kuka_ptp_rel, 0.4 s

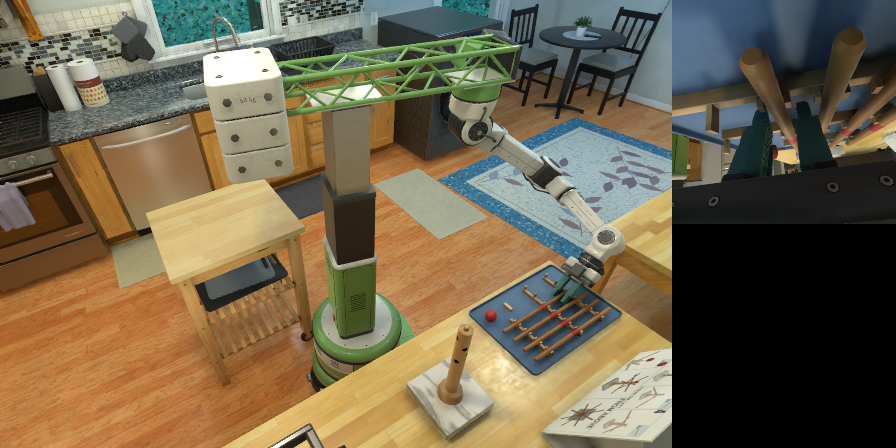R joints 4 55 97 77 -101 -72 90, 487 -423 26, -65 -17 -74, 26 -97 0, 25. Torso joints 557. Base. Camera -385 -1072 1053, 18 76 -63, 96 -26 -5

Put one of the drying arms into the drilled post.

PTP_REL {A1 0.04, A2 -0.03, A3 -0.05, A4 -0.10, A5 -0.07, A6 -0.09, A7 0.13}
GRIP(0.2)
